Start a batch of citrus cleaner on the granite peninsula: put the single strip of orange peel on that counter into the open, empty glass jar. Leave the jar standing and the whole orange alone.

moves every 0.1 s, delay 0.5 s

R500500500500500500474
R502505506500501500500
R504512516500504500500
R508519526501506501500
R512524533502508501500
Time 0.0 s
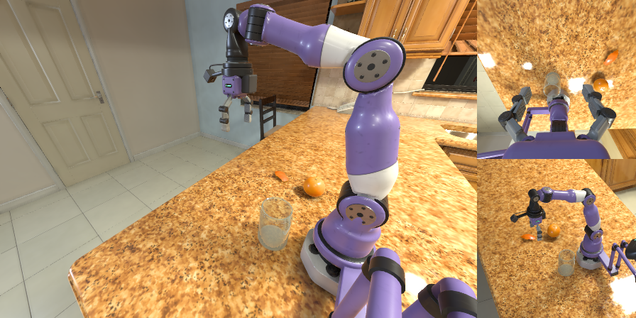C529 R499533351500600500558500581082

R517528535501509501500
R520529534501509501500
R522528532501508501500
R525528531502509501500
R527529528502509501500
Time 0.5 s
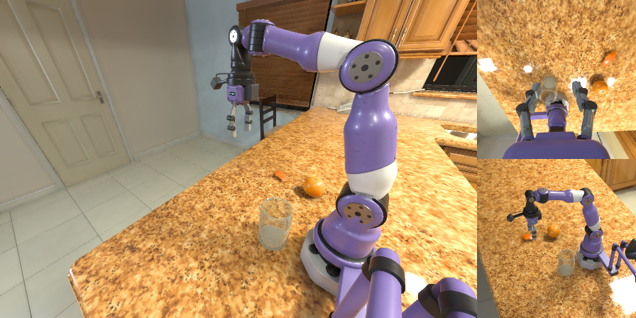C529 R501539360499600501564500577056

R529530526502509500500
R531530523502509500500
R533530520502508500500
R534531517502508500500
R535531515502509500500
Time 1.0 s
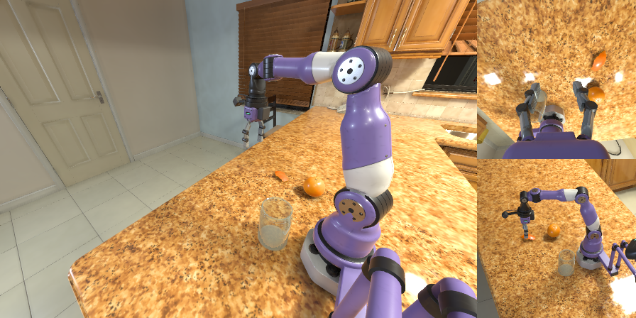C529 R513555377497600502576500565056

R536531511502509500500
R536532508502509500500
R532530505501508500500
R526526503501506500500
R517520501501504500500
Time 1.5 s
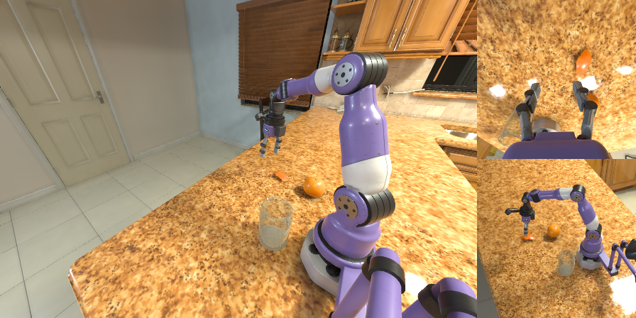C529 R531572389497600505585500552056

R510514500
R505508500501501500500
R502504500
hold
hold
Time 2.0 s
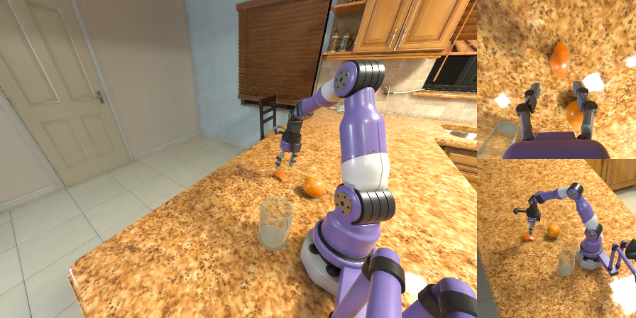C529 R548588392496600507592501540056

R500501500
R500508500
R500516499500501499500
R499519499
R499518500
R500515500
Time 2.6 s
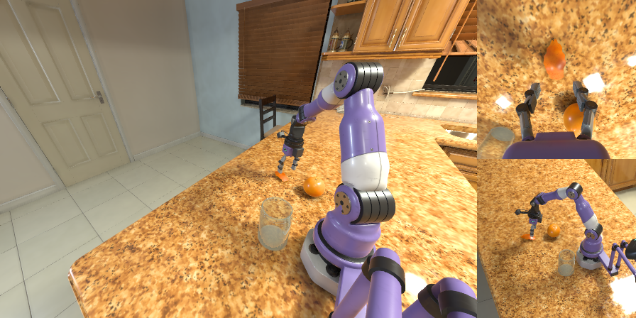C529 R550592392496600508592500538056

R500512500
R500508500
R500504500
hold
hold
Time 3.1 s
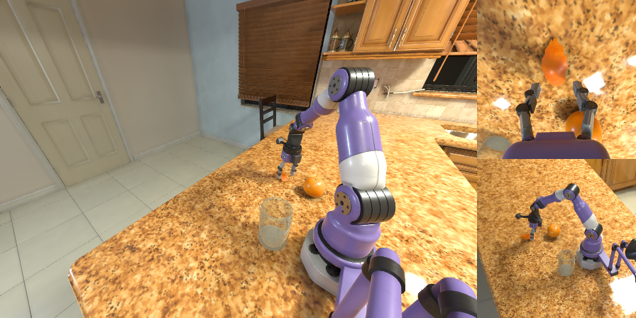C529 R549599392497600508593500537056

R500500500500500500476
hold
hold
hold
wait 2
R500499500499500500500
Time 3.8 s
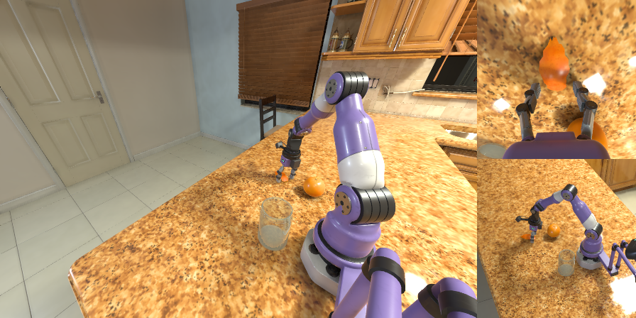C529 R549603392497600508593500537056

R497491497498500500500
R492482493497499501500
R483476486494497501500
R476473478491494500500
R472472470489492498500
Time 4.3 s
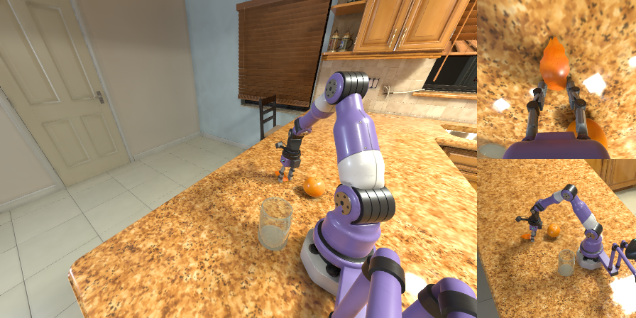C529 R549603392497600508593500537034

R472472464488491497500
R474472460487490496500
R478472457486490494500
R482472456486489492500
R486473455487489492500
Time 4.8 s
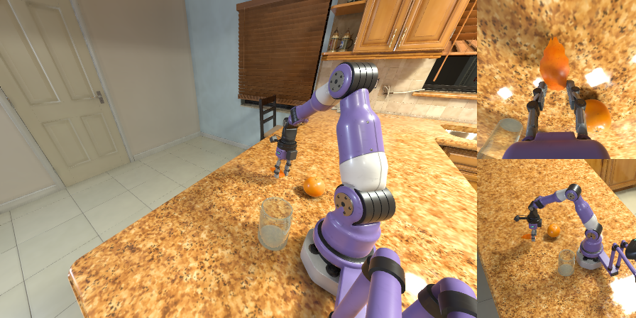C529 R541592384497600497590504543034

R490473455488489491500
R494474456488489489500
R498474457488489488500
R501475458489489488500
R504477459490489487500
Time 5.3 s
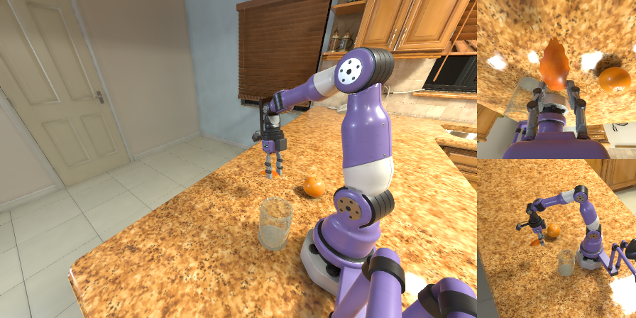C529 R529576361512596475581505559034

R505479460490490488500
R504486466492492490500
R501494474494495493500
R500499484496498496500
R499502492
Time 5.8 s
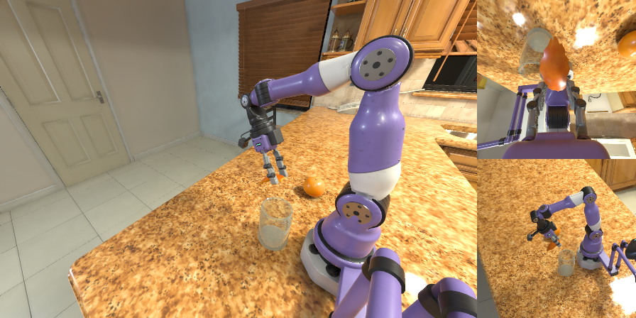C529 R526562337538585463567501574034

R499502497
R500501499499500500500
hold
hold
R499506501499500498500
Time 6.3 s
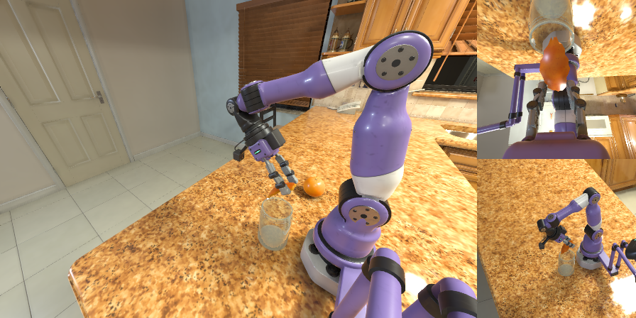C529 R527557322554575461559500581034

R498513501498499495500
R496519502496499493500
R495523504494500492500
R495525504493500492500
R495525504494500492500
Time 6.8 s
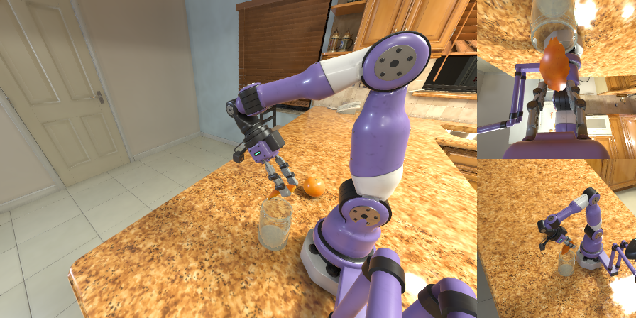C529 R527558322554574460559501581034

R496521503495500493500
R497515502497500495500
R498509502498500497500
R499505502
R499503501500500500500
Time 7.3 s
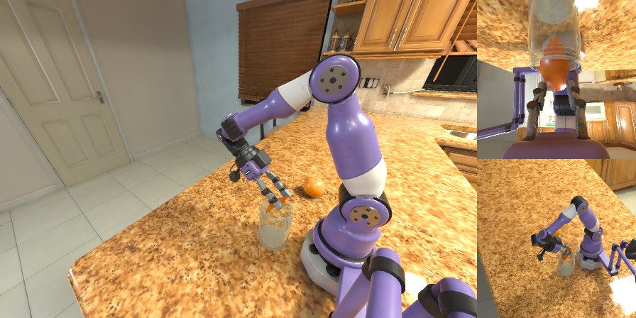C529 R525570323565560453558500581034

hold
hold
R500499500
hold
hold
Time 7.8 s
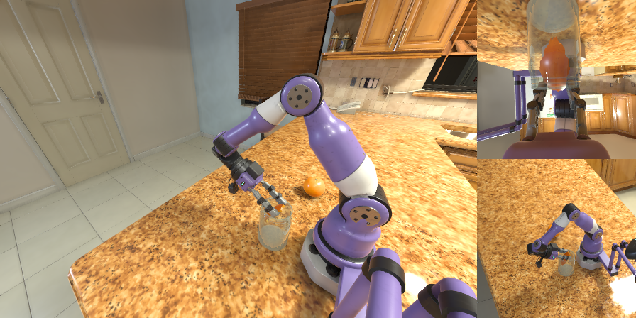C529 R524576324569553450558500581034

R500500500500500500504
hold
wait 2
R500499500
R500493500
R500487500
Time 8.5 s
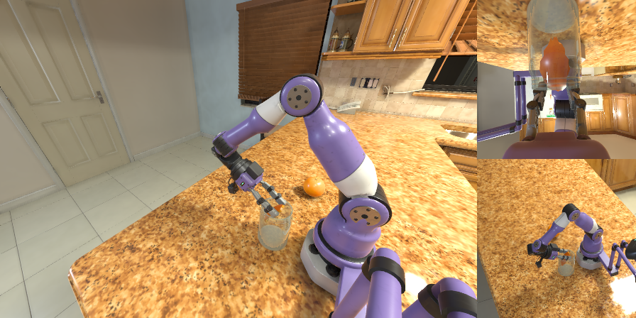C529 R523576324569553451558500581034

R499483501502500503500
R497481502504500506500
R492481506506500508500
R487481509507500510500
R485483511507500509500
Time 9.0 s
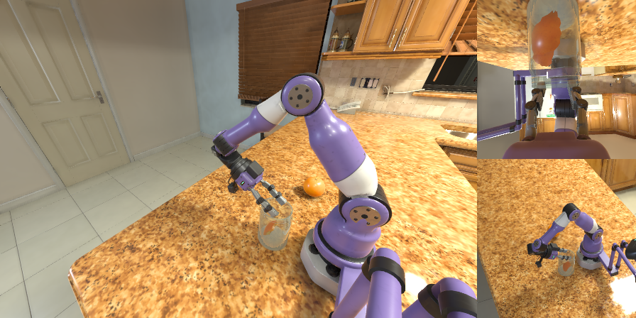C529 R523575324569553451558500581038

R485487512506500508500
R487491510504500506500
R490494507502500504500
R495498504501500502500
R499500501
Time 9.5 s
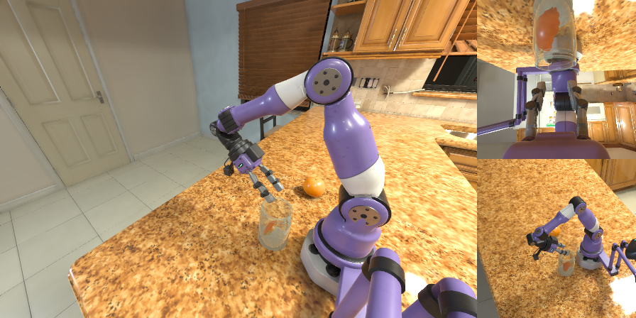C529 R520564327562565456558500581038

hold
hold
hold
hold
hold
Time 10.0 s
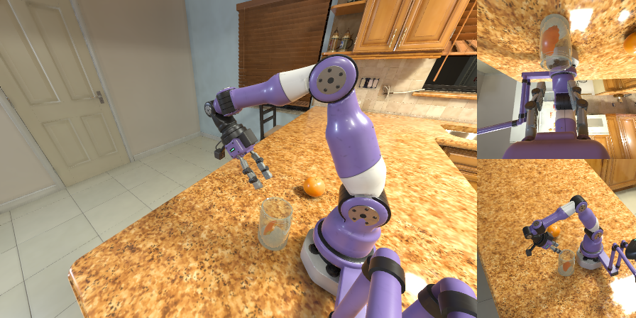C529 R514560331555574461558500581038

hold
hold
hold
hold
hold
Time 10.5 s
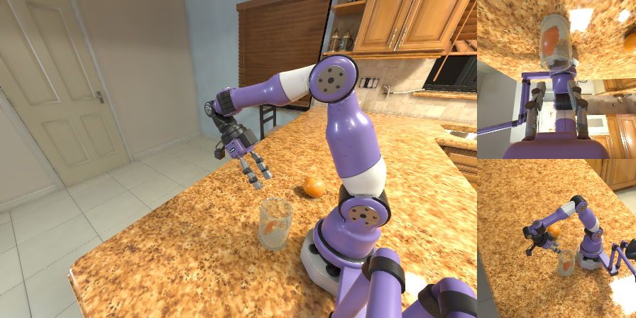C529 R514560331555574461558500581038

hold
hold
hold
hold
hold
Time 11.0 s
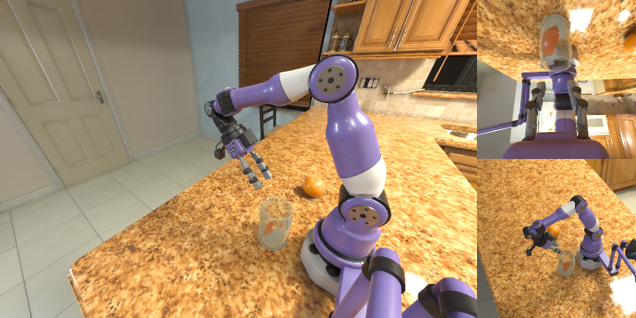C529 R514560331555574461558500581038

done
